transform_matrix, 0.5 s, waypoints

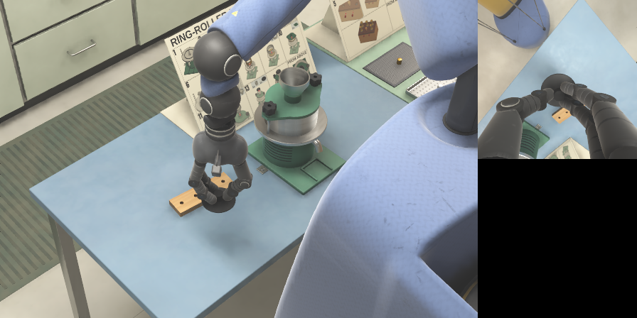R 578 -18 169, 0 1 -100, 68 73 1, 9, tips 0 -17 177, 15 15 178, -15 15 179. Base. Camera -312 582 1360, 57 -41 -71, -58 -82 1
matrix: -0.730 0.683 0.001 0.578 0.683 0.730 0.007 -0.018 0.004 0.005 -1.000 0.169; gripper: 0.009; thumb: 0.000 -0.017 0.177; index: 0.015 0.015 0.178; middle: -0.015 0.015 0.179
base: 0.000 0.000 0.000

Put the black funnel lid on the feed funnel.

matrix: -0.730 0.683 -0.003 0.626 0.683 0.730 0.001 -0.124 0.003 -0.002 -1.000 0.247; gripper: 0.000; thumb: 0.000 -0.007 0.173; index: 0.015 0.009 0.176; middle: -0.015 0.005 0.175
